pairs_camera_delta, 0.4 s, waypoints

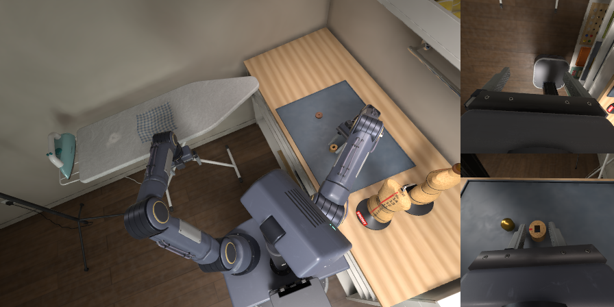R 525 -32 1314, -54 68 50, -48 -73 48, 46. L -188 58 1107, 19 45 87, 93 -37 -1, 110. Base. Camera 1260, -19 -45 -87

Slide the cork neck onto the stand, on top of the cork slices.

R: position x=+0 y=+2 z=+3 rotation rx=+0.1 ry=+0.1 rz=+0.0 grip=-19 | L: position x=+0 y=+0 z=+0 rotation rx=+0.1 ry=+0.0 rz=+0.0 | base forward=+0 left=+0 turn_left=+0.0
